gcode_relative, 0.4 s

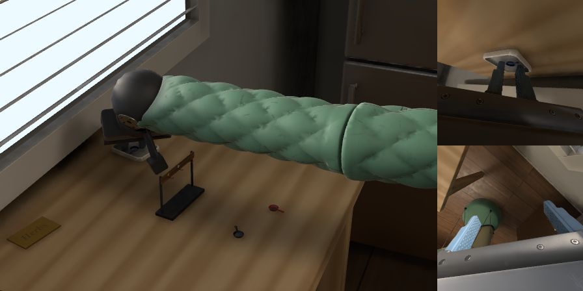R 513 -534 249, 0 0 -100, 0 -100 0, 110. L 863 -361 20, -17 -67 -72, 97 -24 0, 20. Camera 1256 696 635, -41 -77 -49, -88 47 0

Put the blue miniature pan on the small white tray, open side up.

T2 G91 G1 X0.1 Y-0.5 Z8.4 A0.0 B0.0 C0.0 S20.1
